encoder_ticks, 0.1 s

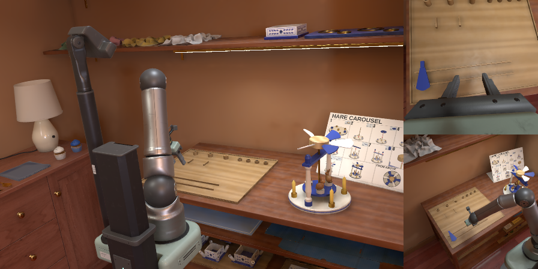R joints -29 23 11 117 -52 33 83, 486 255 906, 45 -10 -89, -5 -99 9, 53. Torso joints 470. Camera -850 -786 1594, 79 53 -32, 52 -85 -10
1713,2312,2173,3380,1457,2427,2994,53,470

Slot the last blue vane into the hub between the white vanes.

1654,2366,2170,3330,1433,2428,3058,53,470
